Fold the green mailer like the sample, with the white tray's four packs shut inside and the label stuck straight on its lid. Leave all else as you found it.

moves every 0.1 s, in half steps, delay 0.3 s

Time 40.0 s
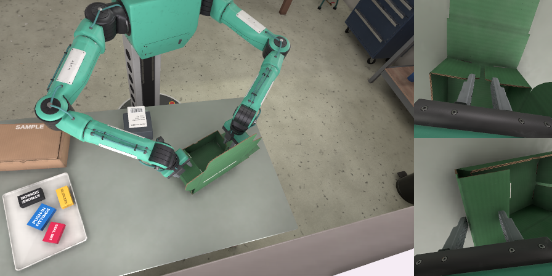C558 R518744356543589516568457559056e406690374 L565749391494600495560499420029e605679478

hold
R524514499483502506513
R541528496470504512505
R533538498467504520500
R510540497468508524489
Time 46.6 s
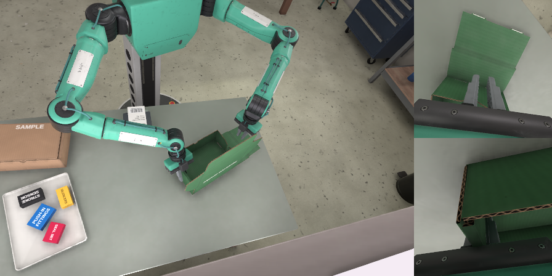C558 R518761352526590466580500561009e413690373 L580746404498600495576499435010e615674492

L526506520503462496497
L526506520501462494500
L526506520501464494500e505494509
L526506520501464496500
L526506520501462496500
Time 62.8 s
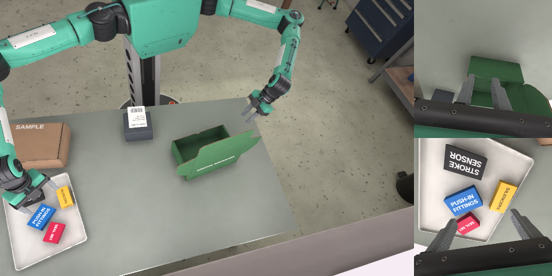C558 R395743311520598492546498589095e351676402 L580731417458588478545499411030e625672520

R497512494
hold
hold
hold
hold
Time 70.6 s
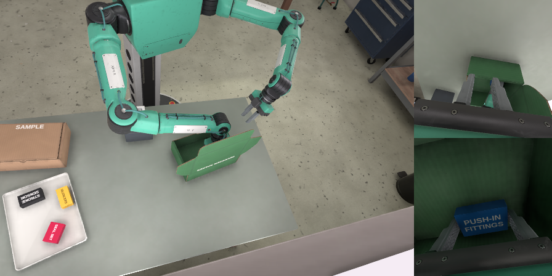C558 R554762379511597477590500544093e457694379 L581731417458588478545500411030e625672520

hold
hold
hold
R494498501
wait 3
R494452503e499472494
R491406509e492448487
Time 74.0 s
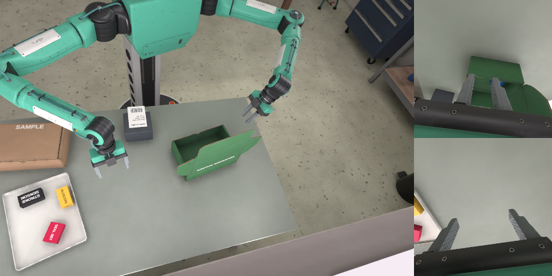C558 R445739344513597477587500549090e355676398 L581731417458588479545500411030e625672520

R393510469500498500500
R395510470
R393512469
R393510469500500502500
R393510469
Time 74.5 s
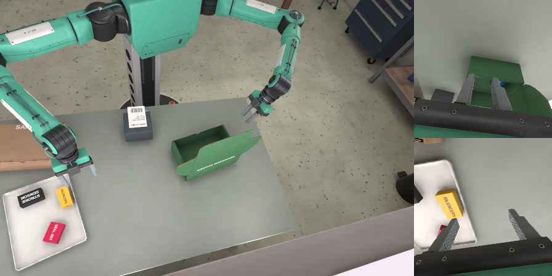C558 R417742335514596478586499550090e344673411 L581731417458588479545500411030e625672520

R395510468500498500500
R395514470
R405524473
R416530476500500502500
R451522487
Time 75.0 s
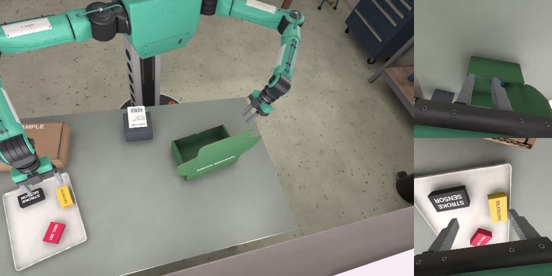C558 R389746326514597478586499551090e339671417 L580731417458588479545500411030e625672520

R484506496
hold
R501496504
hold
hold
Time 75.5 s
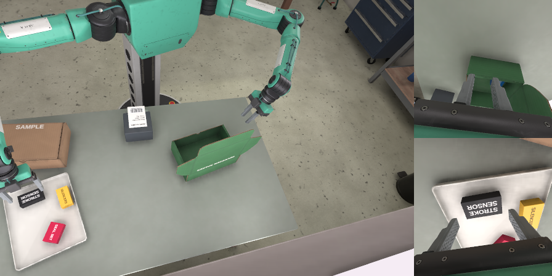C558 R377751322513597478586500551090e339671417 L581731417458588479545500411030e625672520

R502498502
R503498505
hold
hold
hold
R500528502
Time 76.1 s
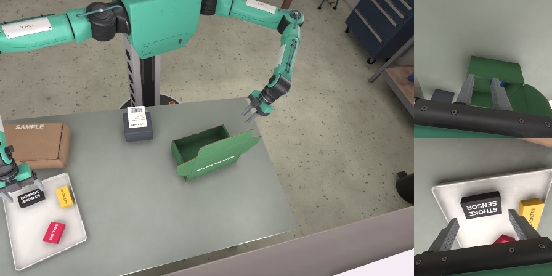C558 R378751322513597478586500551090e339671417 L580731417458588479545500411030e625672520

R497556504
R499554504
R500532502
R499512504
R499502504
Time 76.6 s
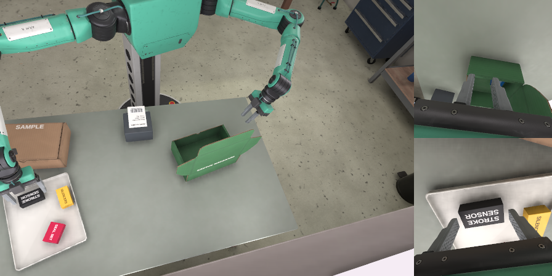C558 R378760322513597478586500551090e340672415 L580731417458588479545500411030e625672520

hold
R502496502500500500497
hold
R502496502498500500497
hold
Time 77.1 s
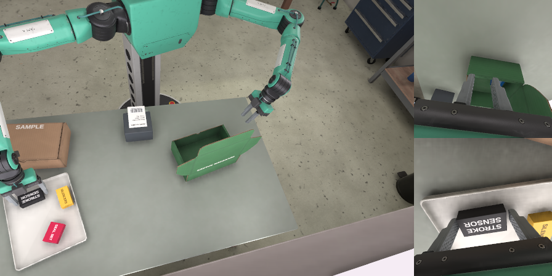C558 R377762322513597478586500551087e341672415 L581731417458588479545500411030e625672520

R499498504500500500497
hold
R500498502500500500497
hold
R500496502500500500497
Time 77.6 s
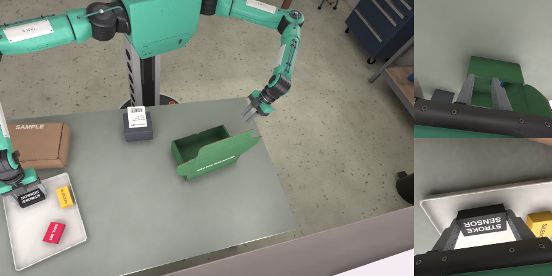C558 R378762322513597478586500551081e341672415 L580731417458588479545500411030e625672520

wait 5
R502496502
hold
R502496502
hold
hold
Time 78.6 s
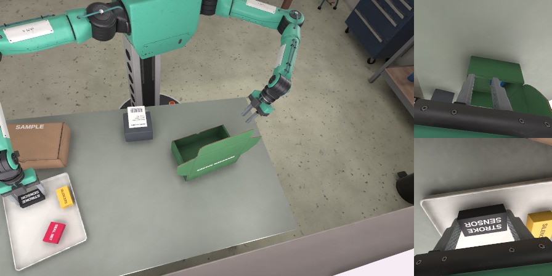C558 R378762322513597478586500551077e341672415 L580731417458588479545500411030e625672520

R506450503
R515408508
R545410522
R578440535
R599466542500502500500
R605480545
R607486547
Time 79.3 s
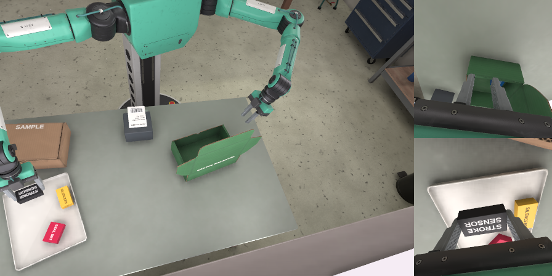C558 R384747325513597478586500551077e338670418 L580731417458588479545499411030e625672520

R605484547500502500500
R605484547
R605484547
R605484547
R605484547
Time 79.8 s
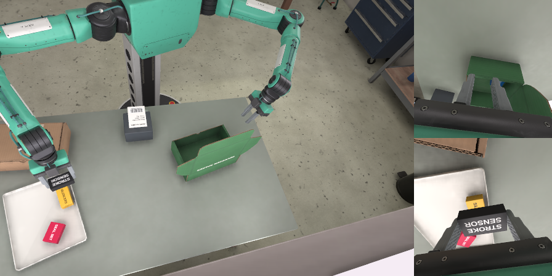C558 R411742336512597477587500550077e341672414 L580731417458588479545500411030e625672520

R605484547500502498500
R605484547e550512442
R605484547498502500500e558514441
R605482547e567516439
R604488549
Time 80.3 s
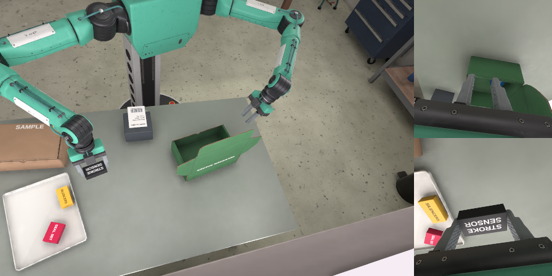C558 R438739348513597478587500549077e351676402 L581731417458588479545500411030e625672520

R607484547
R605484547500502498500
R605484547
R605484547
R604486549e605508452
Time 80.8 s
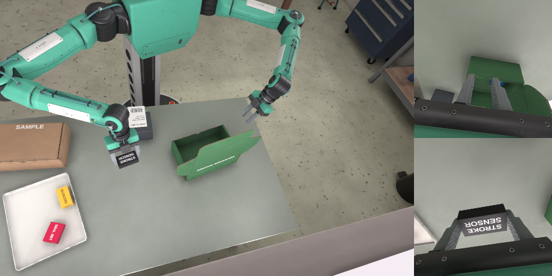C558 R466735360512597477588500548077e370681387 L581731417458588479545500411030e625672520

R604488549e615506457
R605490547500502500500e614510463
R605494547e621508470
R605492547
R602494548
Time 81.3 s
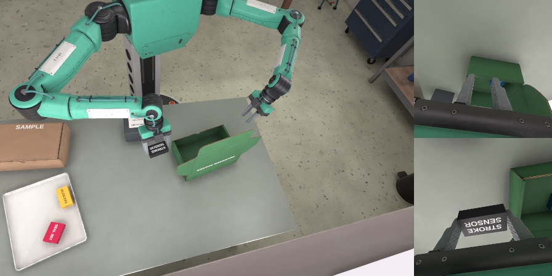C558 R494732372512597477588500547077e398684375 L581731417458588479545500411030e625672520

R603492546500502498500
R605492547
R605494547
R603498546e619498516
R597508546498502500500
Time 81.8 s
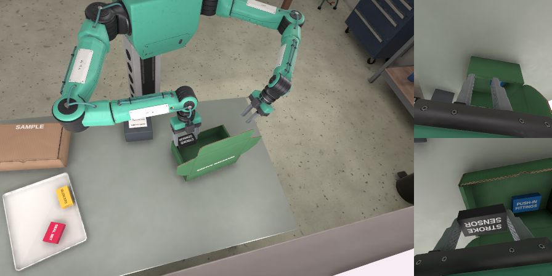C558 R522731384512597477589500546077e430686372 L581731417458588479545500411030e625672520

R574540536
R549578525500500498500
R523602511
R505608505e504550513
R496590501e501540510
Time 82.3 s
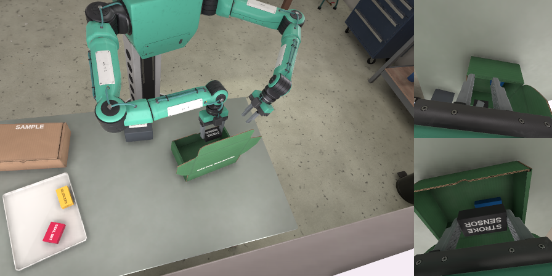C558 R546737395511597477590501544077e454690377 L581731418458588478545500411030e625671520

R496560501
R496538501
R498522502500500500512
R498510500
hold
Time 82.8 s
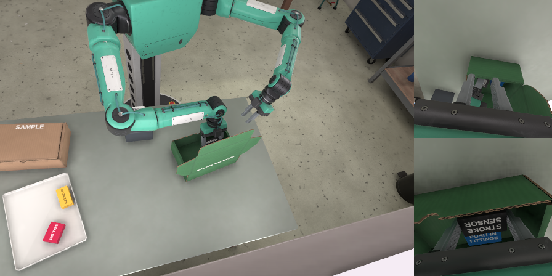C558 R548759396512597477589500545077e454700380 L581731417458588479545500411030e625672520

hold
hold
R496498501
hold
hold
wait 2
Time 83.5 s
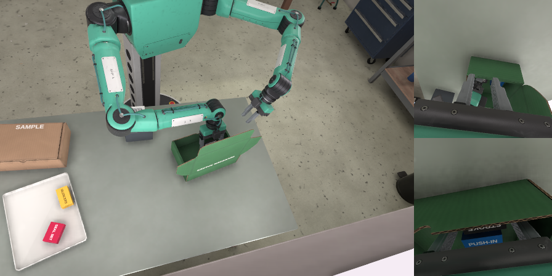C558 R548761396512597477589500545089e454701380 L581731417458588478545500411030e625672520

hold
R494498499
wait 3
R498454500
R496408499
R494384499500504500500e504442486
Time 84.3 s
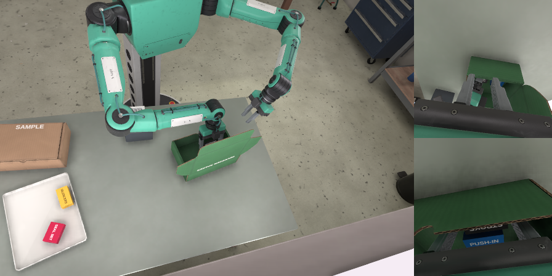C558 R548761396512597477589500545089e454701380 L581731417458588479545500411030e625672520

R488392496500512500500e504444488
R468404484500520500500
R441426472500524500500
R417458458500528500500
R404486452500528500500
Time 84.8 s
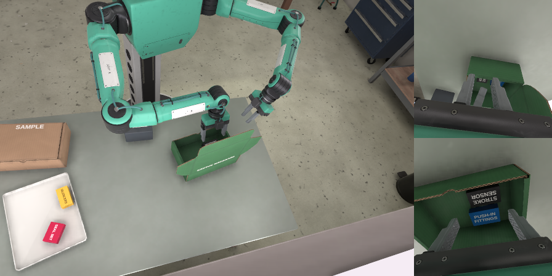C558 R545736394510597476593500538089e452689376 L581731418458588478545500411030e625672520

R398502450500528500500e407498485
R398504450500528500500
R398502450500528502500
R398502452500528502500
R398504452500528502500
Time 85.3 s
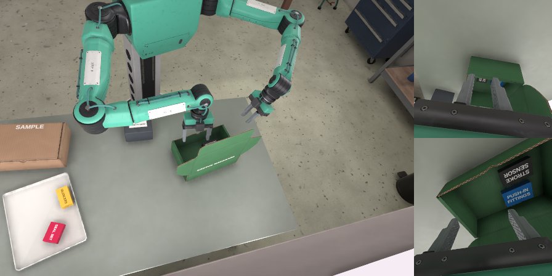C558 R521731382504597474599499513089e430687372 L581731417458588479545500411030e625672520

R398504450500530500500e406496509
R400504450500530500500e407492514
R398506452500528500500e411492518
R399510454500528502500e416494521
R400514452500528502500e418498525
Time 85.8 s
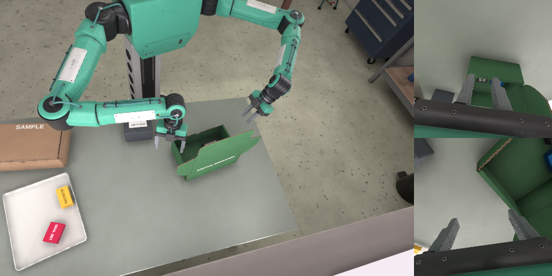C558 R495733369497597474599499487089e404686374 L581731417458588479545500411030e625671520

R402514452500528500500e424494528
R400514452500528500500
R399514454500528502500
R399514454498528502500
R401514454498528500500
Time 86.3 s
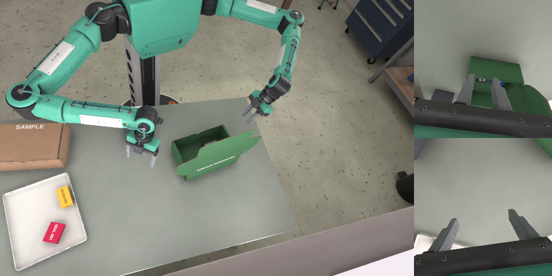C558 R468736355491597476592500462089e381684381 L581731417458588479545500411030e625672520

R400514452500528500500
R401516454500528500500
R401514454500528502500e458484529
R401514454500528502500
R402512452498528500500
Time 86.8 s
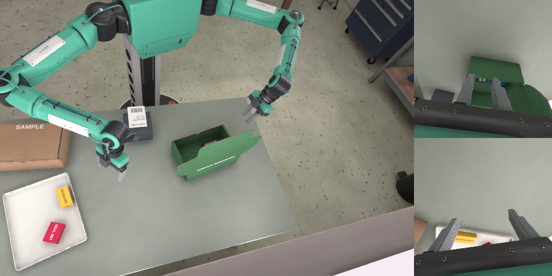C558 R442741342485597480580500440089e365683390 L581731417458588479545500411030e625672520

R401516454498528500500
R403516456500528500500
R410526462500528502500
R424534467500526502500
R456524480498516500500
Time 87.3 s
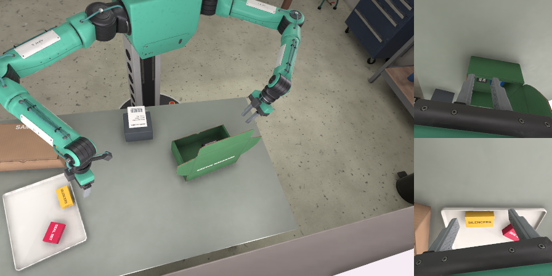C558 R416745329480597484561500421089e356680397 L580731417458588479545500411030e625672520

R485508494498506500500
hold
hold
hold
hold
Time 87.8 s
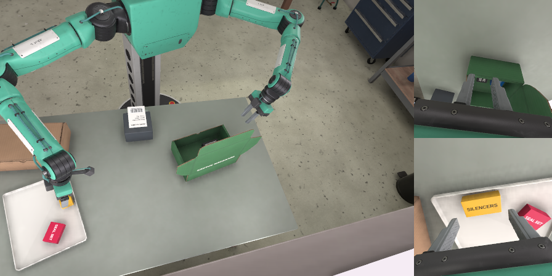C558 R405751324478597487551500414089e355680398 L580731417458588479545500411030e625672520

R504496503
R506496503
hold
hold
hold
R499530504500500500503
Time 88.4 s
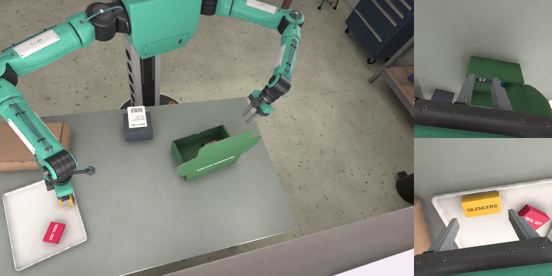C558 R406750324478597487551500414089e355680398 L581731417458588479545500411030e625672520

R501560504500502500500
R501558504
R500534502
R500514502
hold
